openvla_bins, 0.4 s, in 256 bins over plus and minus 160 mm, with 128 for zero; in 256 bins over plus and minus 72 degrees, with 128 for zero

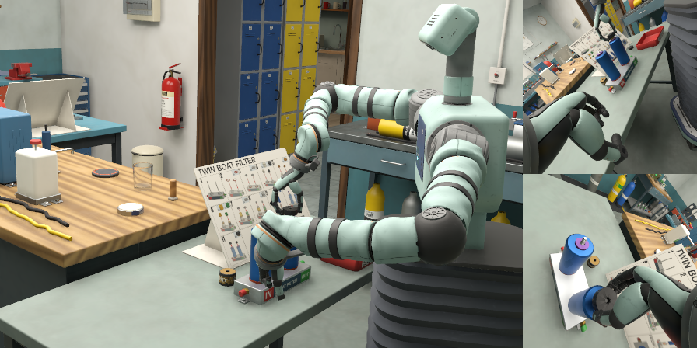R 76 96 1681, 22 95 21, -96 17 22, 34, tips 13 16 104, 18 63 105, 3 62 105. L 26 245 1309, 13 94 33, 36 27 -89, 21, tips 14 -16 90, 14 -63 92, 5 -36 62. Base. Camera 722, 4 -97 -26

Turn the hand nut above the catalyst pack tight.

128 127 128 131 65 111 140 127 122 128 128 133 128 128 133 128 128 128 128 128 128 128 67 128 128 128 128 128 128 128 128 128 128 128 128
